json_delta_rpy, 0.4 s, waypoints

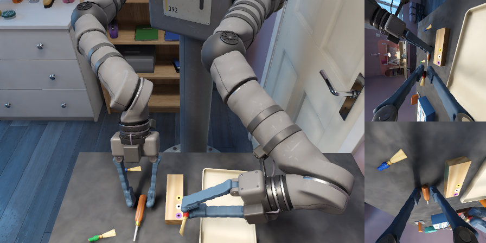R 681 182 21, 38 24 -89, -43 90 6, 28. L 677 307 86, 33 -83 -45, -12 44 -89, 7. Camera 935 428 609, -63 -34 -70, -47 88 0

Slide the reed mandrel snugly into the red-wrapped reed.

{"right": {"position": {"x": 0.8, "y": 0.5, "z": -0.1}, "rotation": {"roll": 0.0, "pitch": -0.1, "yaw": 0.0}, "grip": 0.00}, "left": {"position": {"x": 0.0, "y": 0.1, "z": -0.1}, "rotation": {"roll": 0.3, "pitch": -0.3, "yaw": 0.0}, "grip": 0.05}}
